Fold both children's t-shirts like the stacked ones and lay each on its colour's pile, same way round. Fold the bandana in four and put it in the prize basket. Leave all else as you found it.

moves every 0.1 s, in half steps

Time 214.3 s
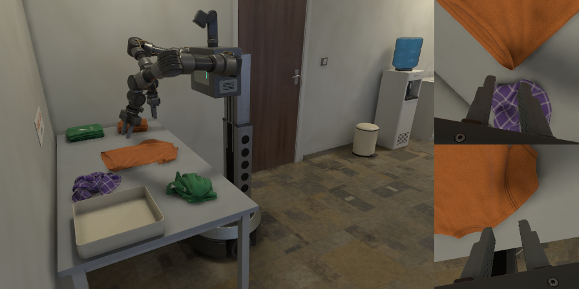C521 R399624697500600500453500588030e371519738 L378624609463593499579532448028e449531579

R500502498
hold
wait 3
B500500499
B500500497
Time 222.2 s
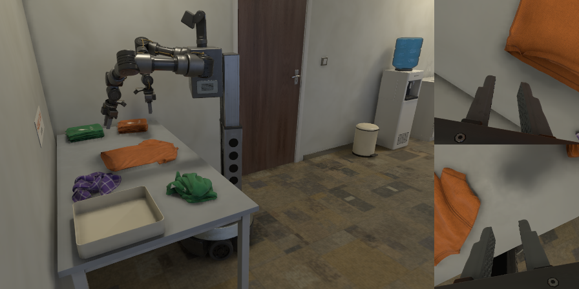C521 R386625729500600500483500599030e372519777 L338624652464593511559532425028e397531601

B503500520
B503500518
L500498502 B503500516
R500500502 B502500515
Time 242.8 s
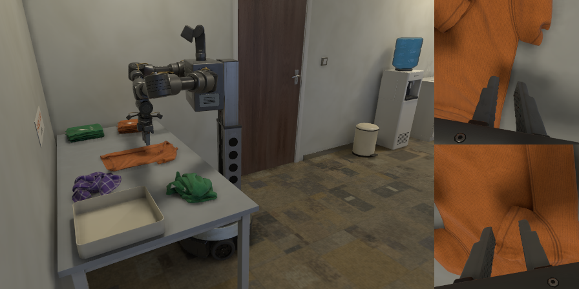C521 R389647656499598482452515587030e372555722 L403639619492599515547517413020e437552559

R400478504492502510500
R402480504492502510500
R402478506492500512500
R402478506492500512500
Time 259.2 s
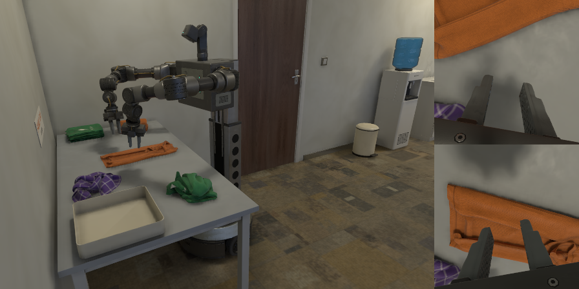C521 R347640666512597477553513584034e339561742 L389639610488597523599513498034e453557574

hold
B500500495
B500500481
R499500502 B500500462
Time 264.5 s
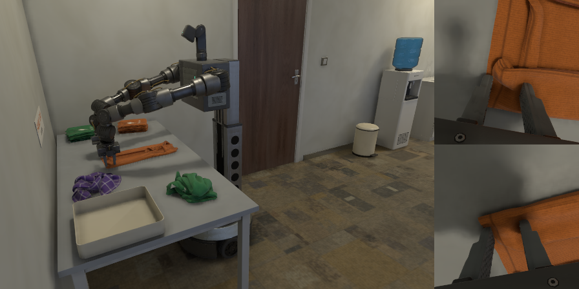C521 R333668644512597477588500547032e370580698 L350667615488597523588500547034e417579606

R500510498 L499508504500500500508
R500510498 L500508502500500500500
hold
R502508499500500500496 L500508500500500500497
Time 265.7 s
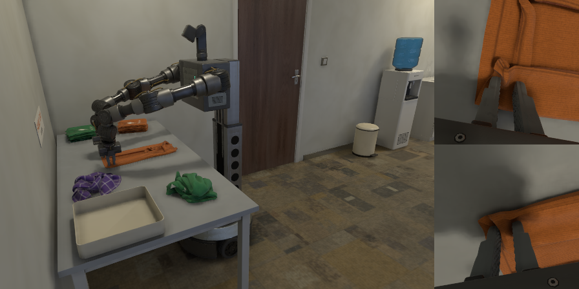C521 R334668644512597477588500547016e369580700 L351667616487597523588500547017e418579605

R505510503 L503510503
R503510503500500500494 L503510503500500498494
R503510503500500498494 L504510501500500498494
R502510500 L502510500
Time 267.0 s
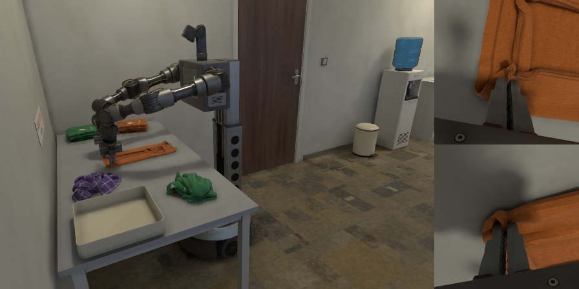C521 R336666645511597477588501547005e366579704 L352666617486597522588502548003e419579601

R510422509491502512500 L511430507493498513500
R520418511491502512500 L519422513493498513500
R529422517493502513500e461460575 L527424515493498513500
R533428518493502513500 L533430518495498513500
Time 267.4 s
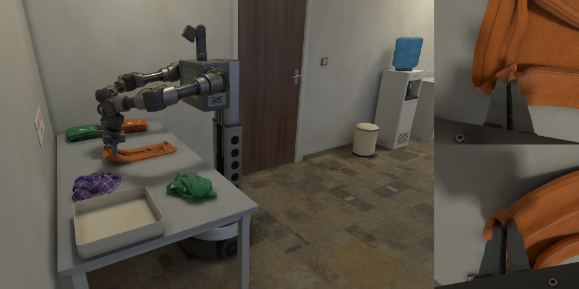C521 R339653646503596472588511545005e355572722 L355653619478596517587511548003e426572587

R537436524493502511500 L538436522495500511500
R543440525493500511500 L541440525495500511500
R549444529493500511500 L547444528493498513500e527470466
R554446532493502513500 L554448532493498513500
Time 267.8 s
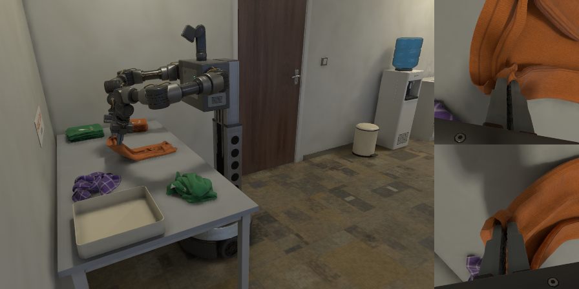C521 R348639652493594467588521543005e351566734 L365639624469594512584522549003e432567578

R561454536493502513500 L557454535493498511500e518464476
R560462533493502511500 L556460532495500511500
R540476522496500507500 L537476524e506466491
hold
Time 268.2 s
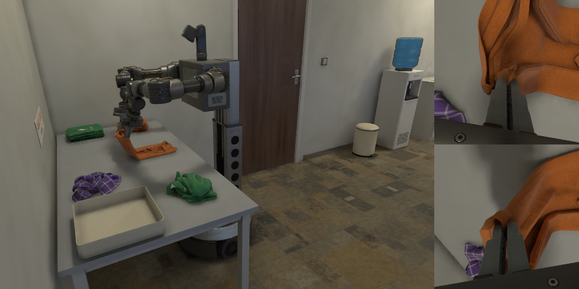C521 R358632657487592463586529541005e350563740 L374632629462592509583529548003e435561575

L502500500
R498504500
hold
hold
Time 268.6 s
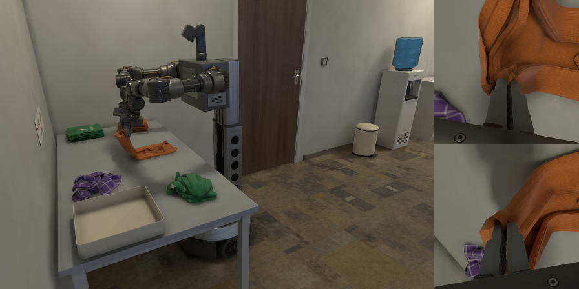C521 R358632657487592464586529542005e350562740 L374633629463592510583528548003e435559575

hold
hold
hold
hold
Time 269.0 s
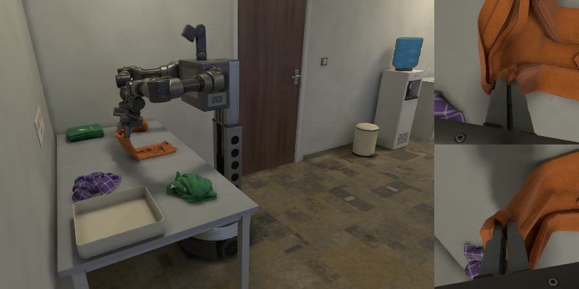C521 R358632657487592464586529542005e350562740 L374633629463592510583528548003e435559575

hold
hold
B496500500
B484500500
B468500501
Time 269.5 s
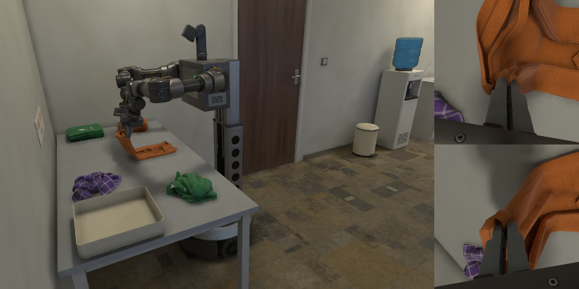C521 R358633658487592464586529542005e352562741 L374633630463593510583528548003e437559576

B453500501
B447500501
B447500501
B455500501
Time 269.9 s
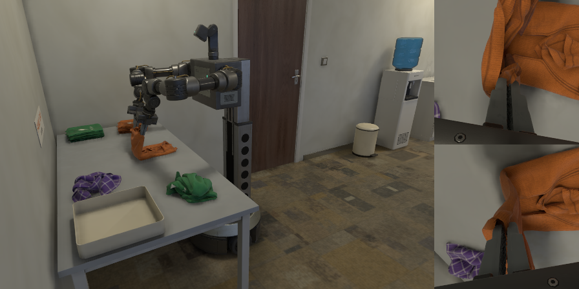C521 R376632667487592464586529542005e370562750 L392632639463592510583528548003e455559585

B468500501
B485500500
hold
hold
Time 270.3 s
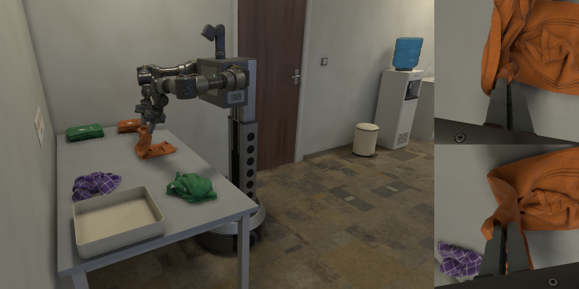C521 R386632672487592463586529542005e377562754 L402632644463592509583528549003e463559589

hold
hold
hold
L500500500
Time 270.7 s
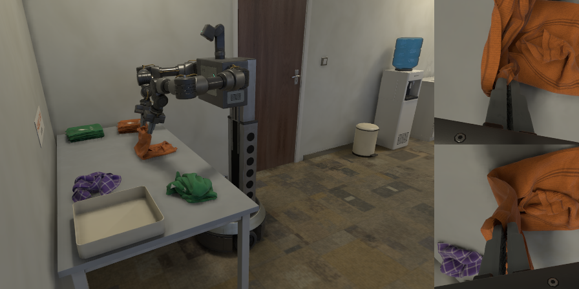C521 R386632671487592464586529542005e377562754 L402632643463592509583528548003e463559589

hold
hold
hold
hold
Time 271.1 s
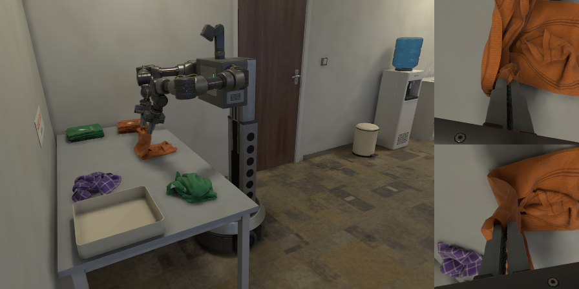C521 R385632671487592464586529542005e377562754 L401633643463592509583528548003e463559589

hold
hold
R527494523496502507500e498478510 L522494526496500507500
R557492545493502513500e498458516 L544490548493498513500e483474518
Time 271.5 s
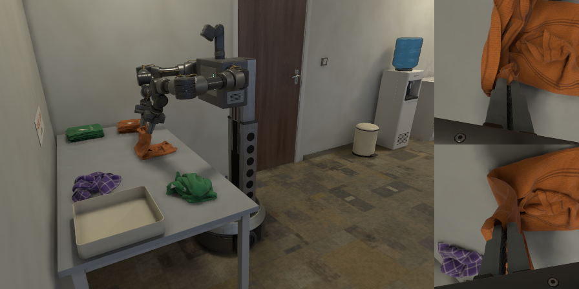C521 R385632671487592463586529542005e377561754 L402633643463592509583528549003e462559589

R571504555492502516500e500462506 L558502556492498516500e475474527
R565520545492502515500e503490488 L557518545491498518500e474478529
R555544535492502515500e505514470 L553544534492498516500e468496535
R546552524492502515500e509512457 L543552525492498515500e464510545
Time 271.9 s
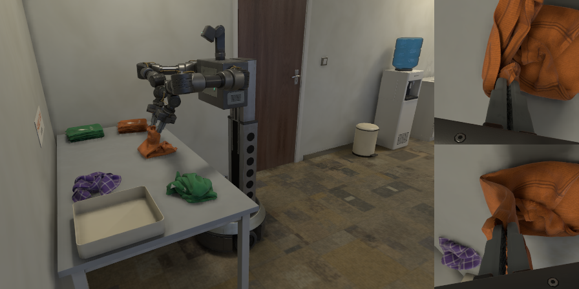C521 R400636682475587458583542538005e377558753 L414636654451587503577542547003e458556595

R540556522492502515500e511518447 L540556522493498513500e455512555
R536556521492502515500e516522438 L536558521492498515500e453520562
R530560520492502516500e523532432 L531560518492498515500e453526571
R525566515492502516500e527546426 L525566517492498515500e450532582
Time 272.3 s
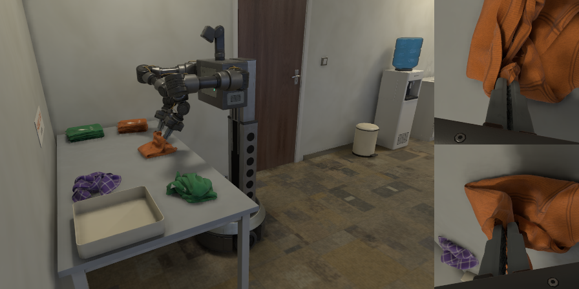C521 R407647686466582454578552534005e380562742 L421647658443582498572552546003e449560606

R516570508492504516500e529564435 L515570508492498515500e456550586
R509566504490502514500e527566451 L507566504492498515500
R505542503493502511500e518550468 L505542503494498509500
Re510522484 L502516500
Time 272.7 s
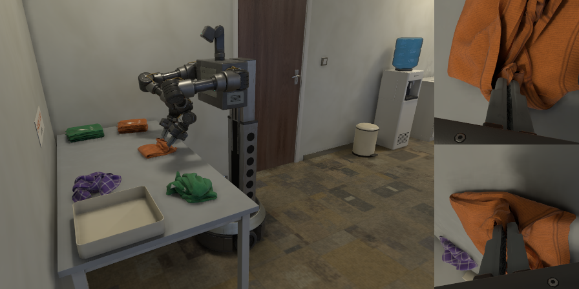C521 R409659687459576450574560530004e385574732 L423659659436576493567560545003e443569620

Re503504495 L500500500500500502500
Re499500498
R499500498e498500500 L500500500
Re498500500
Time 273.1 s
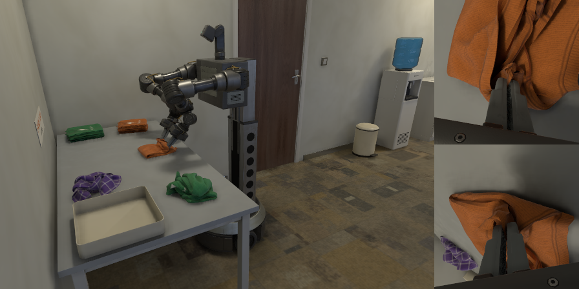C521 R409659687458576450573561530004e385575731 L423659659435576493566561545003e443570620

Re498500500
Re498500500
Re499500498
Re499500498
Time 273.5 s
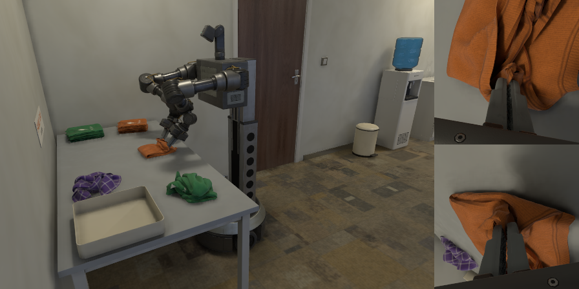C521 R409659687457576450573561530004e385575731 L423659659435576493566561544003e443570620

Re499500498
R500500502500500500522 L502500500500500500524
R504502507503500497500 L506502500501500496500
R508504510504498493500 L514504501502500492500
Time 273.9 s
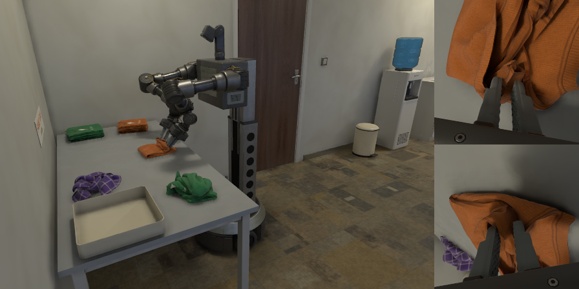C521 R409659687458576451574560530025e385575732 L423659659436576493566560545021e443570620

R512506511507498489500 L517504504505500489500
R515506512507498487500 L518504509505502487500
R525504515508498485500 L524504512508502485500
R533504517509498482500 L531506514511502482500
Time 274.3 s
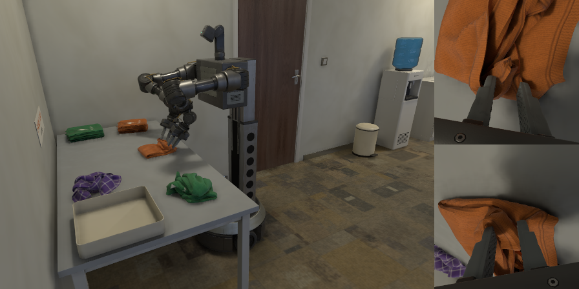C521 R412660690465582454578553534026e382575738 L427660661442581496571553546027e445569615

R534506519511496480500 L535508515511502480500
R534508521511496480500 L534506519511504480500
R534508521511496482500 L536506519511504480500
R532502520511498482500 L535502517511504480500
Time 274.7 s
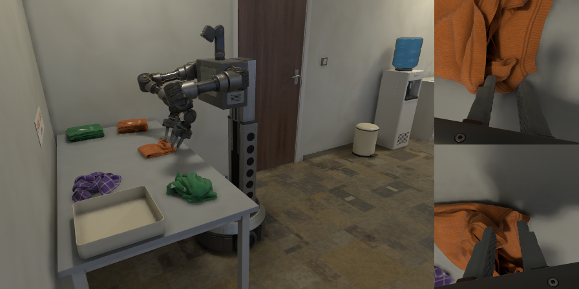C521 R419662694477588459583540539026e381575743 L434662664453588503578539548027e448570609

R526484519511498480500 L530484512509502482500
R519462515511498482500 L525462506509502482500e505450481
R515448516511496482500 L521448505509502482500
R507446514509496482500 L515448500511502482500
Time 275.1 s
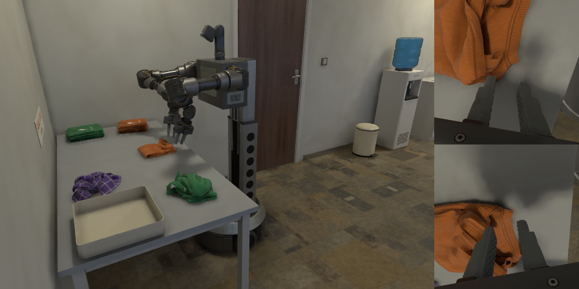C521 R423656697489593465587526543026e379568745 L439656666465593510583526549027e450563605

R474452506508498484500e480444563 L490452473510502484500
R435458498508498485500 L462458445508502485500
R409462492508498485500 L444460426508502485500
R403462490508498485500 L442464426508504485500
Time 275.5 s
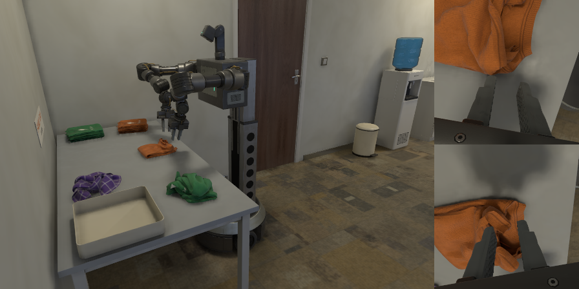C521 R414647697500596471588514545026e376559761 L434647657475596515586514549027e460555592

R405462493507498487500 L442462426507502487500
R405460493507498487500 L443462424507502487500
R407462493507498487500 L443460424507502487500e530464479
R413464493507498487500e502470509 L448464429507502487500
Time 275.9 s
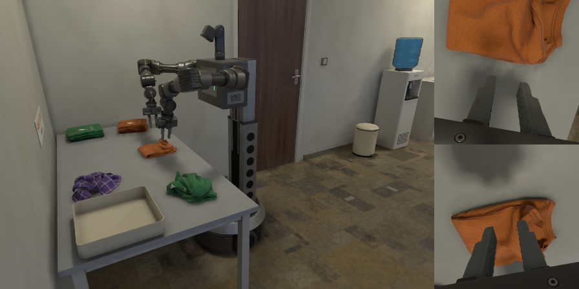C521 R395640696509597475588504547026e376553769 L423640642484597521588504548027e469549584

R443476496e502478500 L464476456
R476490498e500490498 L486490482
Re501496496
R502500500500502500500
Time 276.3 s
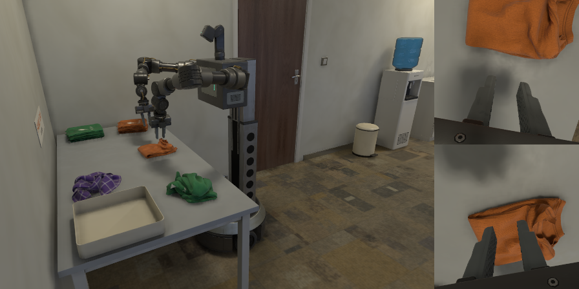C521 R387637695512597477588500548026e376550769 L418637637488597523588500547027e470546584

hold
hold
R494524476508498500514 L476522504506500500514
R486544451516498502500 L453544507515500500500
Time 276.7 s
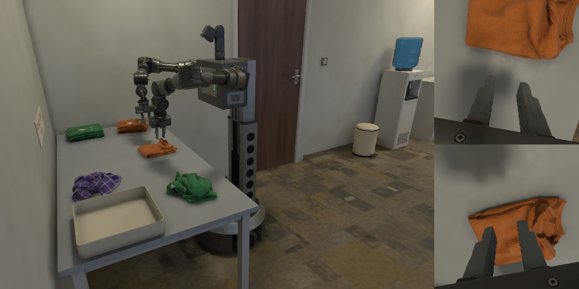C521 R387638694512597478588499547027e376550767 L417637637487596523588500547027e469547584

R482558434522498502500 L440560510519502499500
R478560431522500501500 L436560507520502501500
R481560435522500501500 L440558510520502501500
R481558437520500503500 L439556513518500501500
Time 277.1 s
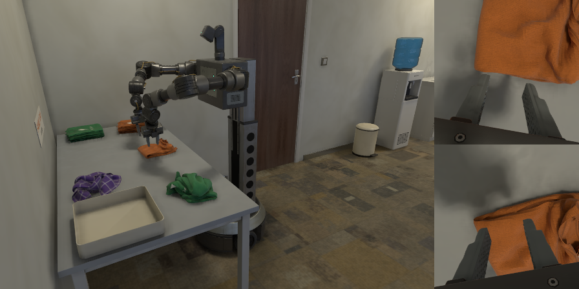C521 R383650681512599493588492547040e380556742 L405649639489592537589493546041e464559588

R481558437520498503500 L441556514518500501500
R482554440520498503500 L444552511518500502500
R488534458 L462536505
hold
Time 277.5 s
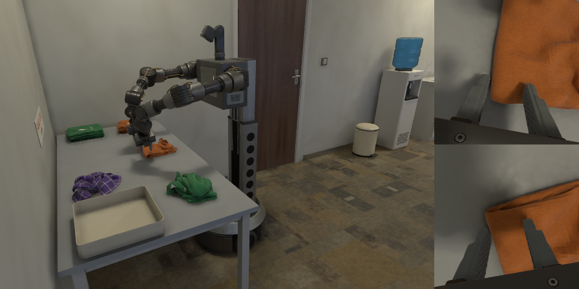C521 R380660670512599506587487547040e391564719 L394659641489588547589488544041e458570595

R498500501
hold
L500498502500500500500
R500500498
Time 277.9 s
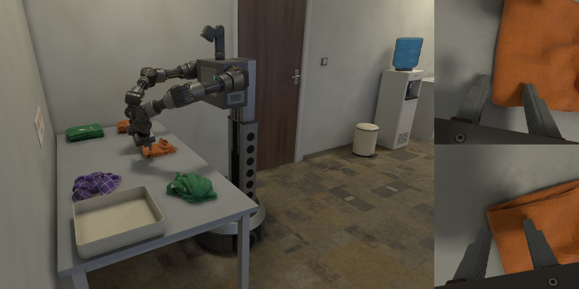C521 R380660670511599505587488547040e391564719 L394659642488588547589488544041e458570595

hold
hold
hold
hold
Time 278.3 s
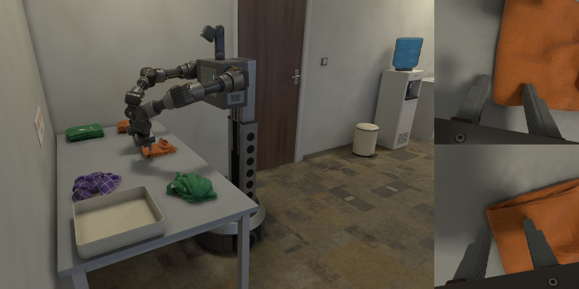C521 R380660670511599506587488547040e391564719 L394659641488588547589488544041e458570595

R498504500 L500504500
R493526494 L500524500
R488546491502502500500 L498542501
R490540491 L498536501
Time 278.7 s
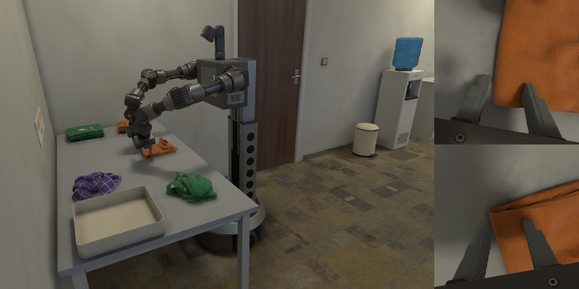C521 R379664669511599506588487547040e393567716 L394663642489588547589488544041e457573596

hold
hold
hold
L501500502
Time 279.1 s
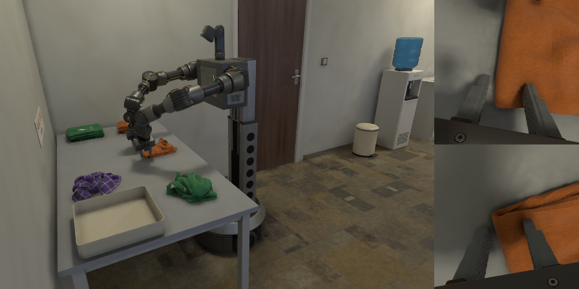C521 R378666669511599506588488546040e394569715 L394665642488588547589488544041e457574597

hold
hold
R500500500 L500500502
R500500502
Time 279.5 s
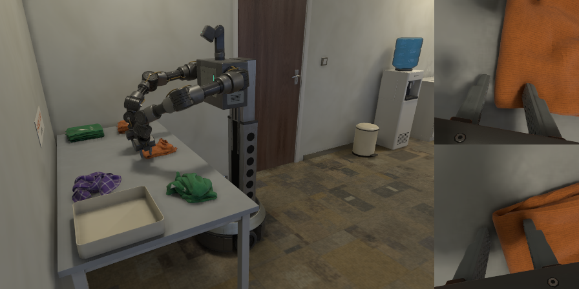C521 R378666669511599506588488546040e394569715 L394665642488588547589488544041e457574597

hold
hold
hold
hold
R500502500 L500502502
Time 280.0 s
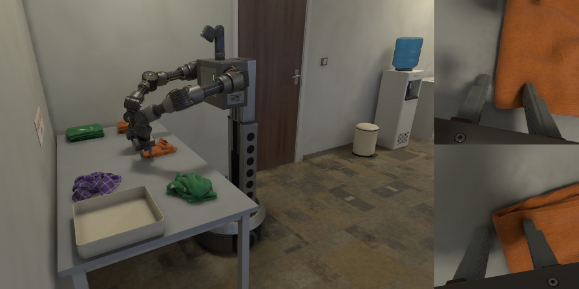C521 R378666669511599506588488546040e394569715 L394665642488588547589488544041e457574597

R500506500 L500504502
R500508500 L499506504
R500506500 L500506502
R502506500 L499506504
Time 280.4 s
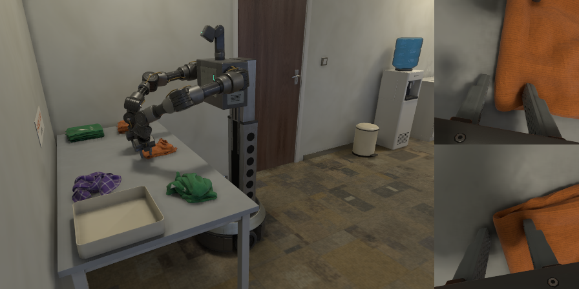C521 R378667669511599506588488546041e394570714 L393666642488588547589488544041e457575597

R502506500 L500506502
R501506502 L499506504
R500504502500500500496 L501506502500500500496
R501504502
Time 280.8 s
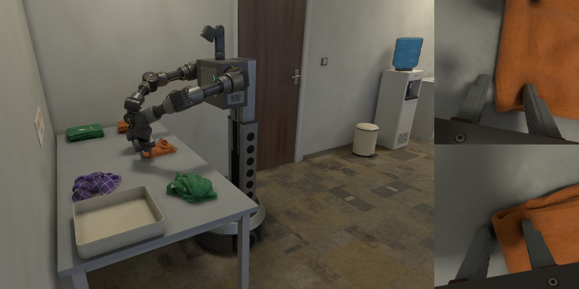C521 R378668669511599506588487546037e394571715 L394667643489588547589488544039e456576598

R503504503500500500495 L503502503500500500492
R503506503 L503502503
R503506503500500500496 L503504503500500500495
L503504503
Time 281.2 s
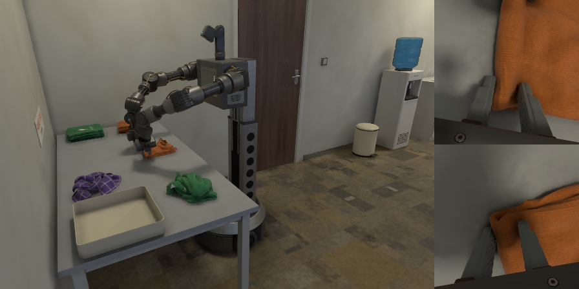C521 R379668669511599506588487546029e394571715 L394667643489588547589488544028e457576598

R503504503500500500495 L503504503500500500496
R506504501 L505506503
R505506503500500500496 L503506503500500500495
R505506503 L505506503
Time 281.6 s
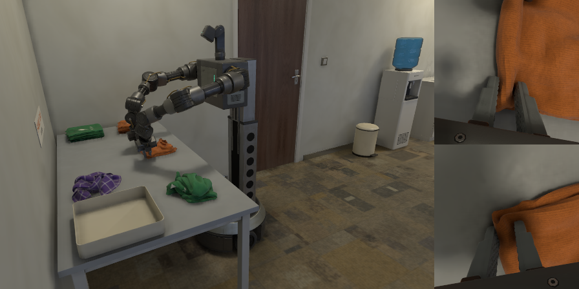C521 R379668670511599506588487546021e393570716 L395667644489587547589488544020e457576597

R503506503500500500495 L504506501500500500495
R505506503 L505506503
R505506503500500500492 L505506503500500500492
R505506503500500500492 L505506503498500500492
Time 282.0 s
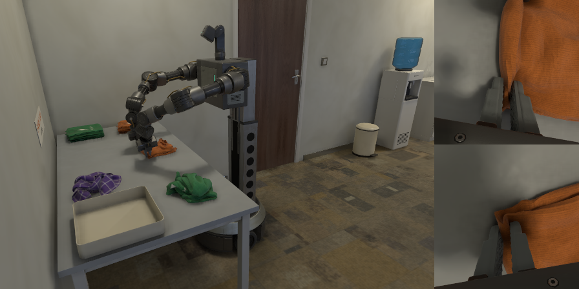C521 R380668670511599506588487546011e392570717 L396667645488587547589488544010e458576596

R503506503500500500495 L506506501498500500495
R504506501500500500495 L504506499500500500495
R502506500 L503508497
hold
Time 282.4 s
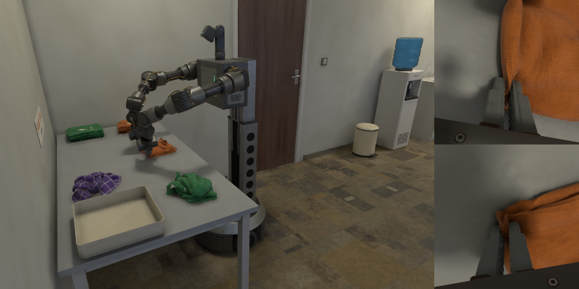C521 R381667671511599506588488546008e392570718 L396667645488587548589488544007e458576596

L502508499
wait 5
R500506500
hold
hold
R505490503500498502500 L501494496496500499500
R509472506499498504500 L499480496494500500500
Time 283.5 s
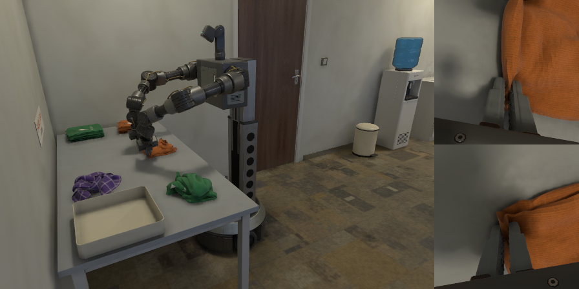C521 R381666671510599506588488547008e391569718 L396666645488588547589489544007e458576595

R510454509497498505500 L502460499493500502500
R512444509496500507500 L509448504495498505500
R515438508496500507500 L515438508496498507500
R516438508496500507500 L517438506496498507500
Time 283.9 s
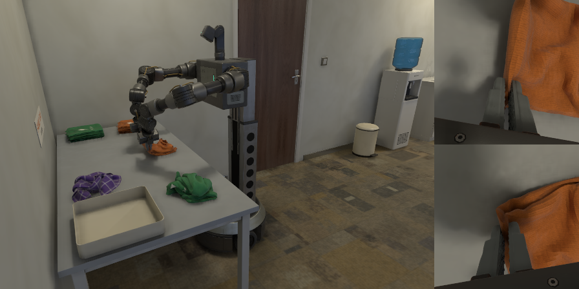C521 R383657672506600504588493547007e387561724 L398657645485589544589493545007e461570591

R515438508497500505500 L515438506496498507500
R515440508497500505500 L513440507497498505500
R512440509497500505500e493452521 L513440507497500505500e515456483
R513440507496500507500e498440518 L514440510497500505500e514456485
